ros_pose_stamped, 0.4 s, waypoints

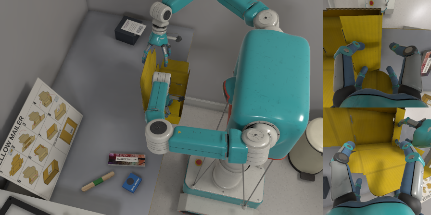R 469 -163 1033, 0 35 -94, 69 68 25, 122, tips 0 -67 123, 68 0 123, 0 68 123, -68 0 123. L 408 16 904, 0 0 -100, -73 69 0, 74, tips 0 44 123, 44 0 123, 0 -44 123, -44 0 123. Base. Camera 247 824 2283, 10 -51 -86, -98 -22 2
right_pose: {position: {x: 0.4690, y: -0.1629, z: 1.0328}, orientation: {x: -0.363, y: -0.915, z: -0.164, w: 0.068}}
right_gripper: {position: 0.1220}
right_thumb: {thumb_x: 0.0000, thumb_y: -0.0672, thumb_z: 0.1235}
right_index: {index_x: 0.0678, index_y: 0.0000, index_z: 0.1231}
right_middle: {middle_x: 0.0000, middle_y: 0.0682, middle_z: 0.1230}
right_ring: {ring_x: -0.0681, ring_y: 0.0000, ring_z: 0.1229}
left_pose: {position: {x: 0.4082, y: 0.0157, z: 0.9043}, orientation: {x: 0.395, y: -0.919, z: 0.000, w: 0.001}}
left_gripper: {position: 0.0742}
left_thumb: {thumb_x: 0.0000, thumb_y: 0.0438, thumb_z: 0.1233}
left_index: {index_x: 0.0439, index_y: 0.0000, index_z: 0.1230}
left_middle: {middle_x: 0.0000, middle_y: -0.0438, middle_z: 0.1230}
left_ring: {ring_x: -0.0436, ring_y: 0.0000, ring_z: 0.1231}
base: {forward: 0.0000, left: 0.0000, turn_left: 0.000}

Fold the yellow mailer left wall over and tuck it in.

right_pose: {position: {x: 0.4180, y: -0.1638, z: 1.0384}, orientation: {x: -0.361, y: -0.915, z: -0.164, w: 0.070}}
right_gripper: {position: 0.1215}
right_thumb: {thumb_x: 0.0000, thumb_y: -0.0681, thumb_z: 0.1234}
right_middle: {middle_x: 0.0000, middle_y: 0.0672, middle_z: 0.1236}
right_ring: {ring_x: -0.0682, ring_y: 0.0000, ring_z: 0.1228}
left_pose: {position: {x: 0.4082, y: 0.0159, z: 0.9041}, orientation: {x: 0.395, y: -0.919, z: 0.000, w: 0.000}}
left_gripper: {position: 0.0743}
left_index: {index_x: 0.0446, index_y: 0.0000, index_z: 0.1231}
left_middle: {middle_x: 0.0000, middle_y: -0.0443, middle_z: 0.1236}
left_ring: {ring_x: -0.0439, ring_y: 0.0000, ring_z: 0.1231}
